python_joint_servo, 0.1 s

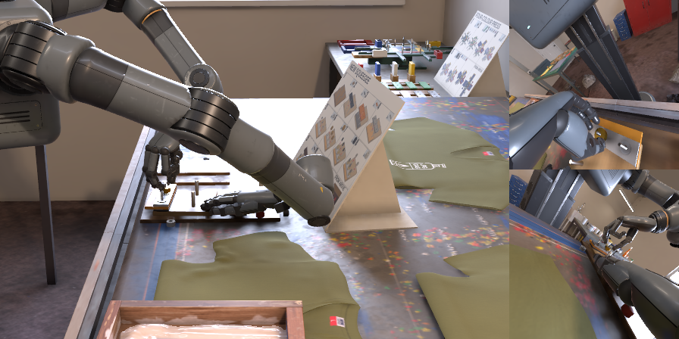R joints 61 46 -96 61 -29 73 54, 480 -103 -22, -17 25 -95, -53 79 30, 28, tips 58 103 74, 33 142 96, 6 153 102, -22 144 97. L joints 91 50 -114 101 -41 59 66, 360 46 66, 0 1 -100, 88 47 0, 24, tips 17 -27 123, 25 -68 124, 6 -67 125, -13 -40 66. Torso joints 694. Base. Camera -84 -1615 657, 35 88 -32, 93 -37 0
right.servo_j([1.060, 0.800, -1.676, 1.069, -0.512, 1.272, 0.949])
right.gripper.move(0.028)
right.move_thumb(0.058, 0.103, 0.074)
right.move_index(0.033, 0.142, 0.096)
right.move_middle(0.006, 0.153, 0.102)
right.move_ring(-0.022, 0.144, 0.097)
left.servo_j([1.590, 0.877, -1.994, 1.766, -0.721, 1.026, 1.153])
left.gripper.move(0.024)
left.move_thumb(0.017, -0.027, 0.123)
left.move_index(0.025, -0.068, 0.124)
left.move_middle(0.006, -0.067, 0.125)
left.move_ring(-0.013, -0.040, 0.066)
torso.move(0.694)
base.move(0.000, 0.000, 0.000)

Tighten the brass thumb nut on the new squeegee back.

right.servo_j([1.064, 0.798, -1.685, 1.069, -0.528, 1.254, 0.957])
right.gripper.move(0.014)
right.move_middle(0.005, 0.143, 0.112)
left.servo_j([1.578, 1.033, -2.050, 1.918, -0.679, 0.714, 1.426])
torso.move(0.696)
